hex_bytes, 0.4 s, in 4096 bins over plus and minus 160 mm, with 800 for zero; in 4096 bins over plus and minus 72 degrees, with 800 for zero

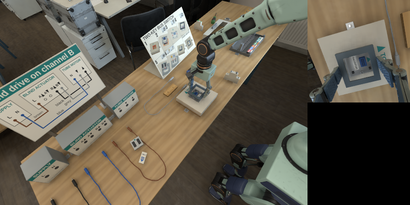R 172 647 495, 0 100 -1, -73 0 69, 81. Base. Camera 743, -10 83 55, 99 12 0

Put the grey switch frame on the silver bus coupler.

7EC80490B8018017F1709800800800
